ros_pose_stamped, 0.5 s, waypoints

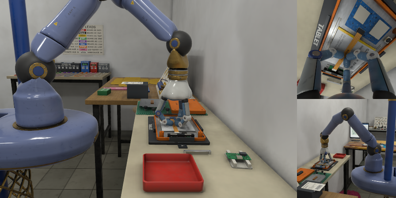R 494 -24 817, 0 0 -100, 100 1 0, 5, tips 0 -15 132, 6 5 132, -6 5 132. Base. Camera 397 -673 1047, 1 98 -22, 100 -1 1
pose: {position: {x: 0.4940, y: -0.0236, z: 0.8166}, orientation: {x: 0.704, y: 0.710, z: 0.003, w: 0.000}}
gripper: {position: 0.0049}
thumb: {thumb_x: 0.0000, thumb_y: -0.0154, thumb_z: 0.1317}
index: {index_x: 0.0061, index_y: 0.0050, index_z: 0.1321}
middle: {middle_x: -0.0065, middle_y: 0.0049, middle_z: 0.1318}
base: {forward: 0.0000, left: 0.0000, turn_left: 0.000}

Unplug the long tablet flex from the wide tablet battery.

pose: {position: {x: 0.4913, y: -0.0243, z: 0.8213}, orientation: {x: 0.704, y: 0.710, z: 0.002, w: 0.000}}
gripper: {position: 0.0000}
thumb: {thumb_x: 0.0000, thumb_y: -0.0138, thumb_z: 0.1303}
index: {index_x: 0.0019, index_y: 0.0014, index_z: 0.1294}
middle: {middle_x: -0.0024, middle_y: 0.0008, middle_z: 0.1287}
base: {forward: -0.0001, left: -0.0001, turn_left: -0.001}
